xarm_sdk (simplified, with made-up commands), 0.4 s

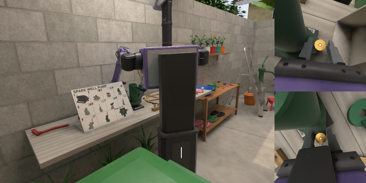R 496 115 884, -8 43 -90, 98 19 0, 38. L 419 240 884, -57 -45 -69, -63 78 0, 39. Base. Camera -929 364 1282, 96 -16 -23, -17 -98 -5
right.set_servo_cartesian([495.5, 114.9, 883.9, 179.9, -26.1, 101.2])
right.set_gripper_position(342)
left.set_servo_cartesian([419.5, 240.1, 883.7, 179.7, -46.6, -140.9])
left.set_gripper_position(352)
base.move(0.0, 0.0, 0.0)

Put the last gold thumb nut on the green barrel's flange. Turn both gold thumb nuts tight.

right.set_servo_cartesian([493.3, 113.4, 883.4, 179.9, -25.8, 141.7])
right.set_gripper_position(153)
left.set_servo_cartesian([417.2, 241.9, 884.0, 180.2, -46.5, -100.8])
left.set_gripper_position(153)
